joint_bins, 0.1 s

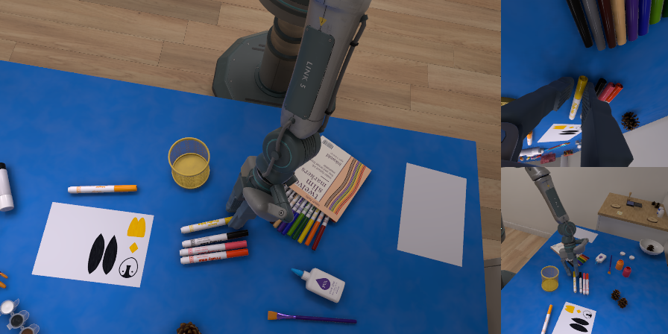R joints 4 64 83 -57 16 123, 740 -107 17, 37 -26 -89, 91 31 29, 19. Torso joints 225. Camera 915 -141 843, -34 5 -94, -13 99 10

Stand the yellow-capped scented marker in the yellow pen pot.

128 128 128 132 128 124 1 128
